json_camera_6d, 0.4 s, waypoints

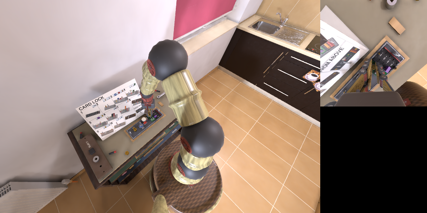R -83 58 969, 0 54 84, 100 5 -3, 10. Base. Camera 901, 0 -54 -84
{"arm": {"position": [-0.083, 0.058, 0.969], "rotation": [0.053, -0.843, 0.535, 0.999, 0.045, -0.027], "gripper": 0.010}, "base": [0.000, 0.000, 0.000]}

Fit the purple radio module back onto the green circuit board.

{"arm": {"position": [-0.083, 0.059, 0.969], "rotation": [0.051, -0.843, 0.536, 0.999, 0.045, -0.024], "gripper": 0.025}, "base": [0.000, 0.000, 0.000]}
